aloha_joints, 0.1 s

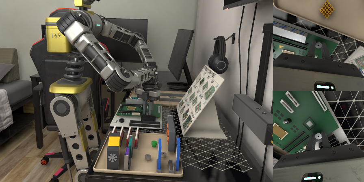R joints 43 15 -74 90 45 -90 5, 372 -17 797, 0 0 -100, 90 -45 0, 21. L joints 69 39 -108 101 -114 64 -14, 376 161 798, -1 0 -100, 99 10 -1, 20. Torso joints 477. Base. Camera 392 -1267 1228, -6 97 -25, 100 7 2
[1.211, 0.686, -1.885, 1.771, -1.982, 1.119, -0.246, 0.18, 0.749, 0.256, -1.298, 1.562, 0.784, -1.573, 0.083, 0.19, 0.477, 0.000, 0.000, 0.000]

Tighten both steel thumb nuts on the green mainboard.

[1.250, 0.675, -1.939, 1.773, -1.975, 1.087, -0.607, 0.00, 0.721, 0.247, -1.262, 1.561, 0.756, -1.591, 0.228, 0.00, 0.478, 0.000, 0.000, 0.000]
